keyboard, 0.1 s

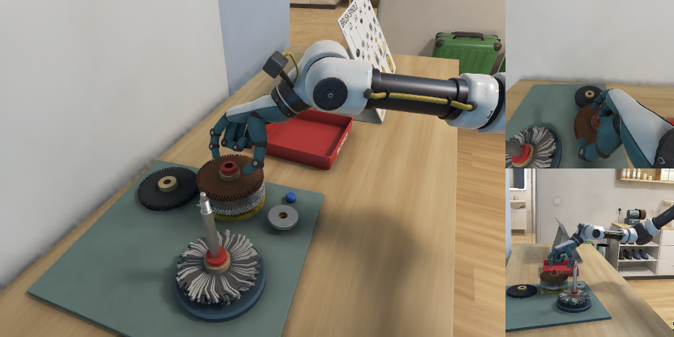R -61 340 449, -37 83 -42, -75 0 66, 41, tips 15 8 117, 15 86 118, 6 44 74, -10 41 64, -22 40 58. Base. Camera 1250, -4 62 78, 100 6 0

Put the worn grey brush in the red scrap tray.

> d2 f6 s19 ring 0 -1 0
